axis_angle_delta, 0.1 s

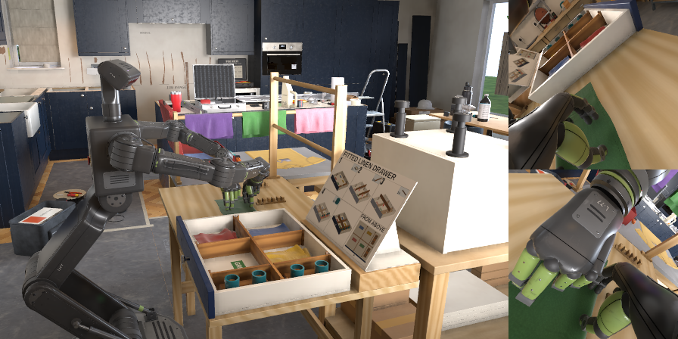R 567 28 30, 0 2 -100, 9 100 2, 44, tips 15 18 124, 24 76 125, 6 76 125, -10 40 66, -21 39 60. L 470 40 25, 0 -2 -100, 8 100 -2, 43, tips 15 -18 124, 24 -76 125, 6 -76 125, -10 -40 66, -22 -39 59. Base. Camera -112 -1675 717, 37 89 -28, 92 -38 0

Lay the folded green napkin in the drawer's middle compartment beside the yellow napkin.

right position: 0.0 -0.1 -0.9; gripper: 4.4; thumb: 0.0 0.0 0.0; index: 0.0 0.0 0.0; middle: 0.0 0.0 0.0; ring: 0.0 0.0 -0.1; little: 0.0 0.0 0.0
left position: 0.1 -0.1 -0.7; gripper: 4.3; thumb: 0.0 0.0 0.0; index: 0.0 0.0 0.0; middle: 0.0 0.0 0.0; ring: 0.0 0.0 0.0; little: 0.0 0.0 0.0
